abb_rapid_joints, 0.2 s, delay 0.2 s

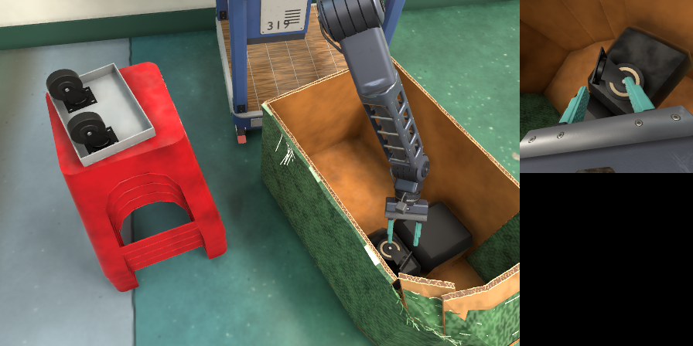R joints 1 106 30 66 31 -42 -28, 914 136 254, 62 -8 -78, -35 -91 -19, 60. Camera 1332 -374 1389, -53 10 -84, 17 99 2
MoveAbsJ [0.9,106.4,30.3,66.4,31.2,-41.6,-27.8], vmax, fine, tool0;
g_MoveTo 59.8;

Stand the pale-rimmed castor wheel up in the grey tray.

MoveAbsJ [4.3,106.2,25.6,70.7,6.6,-39.9,-23.5], vmax, fine, tool0;
g_MoveTo 74.8;
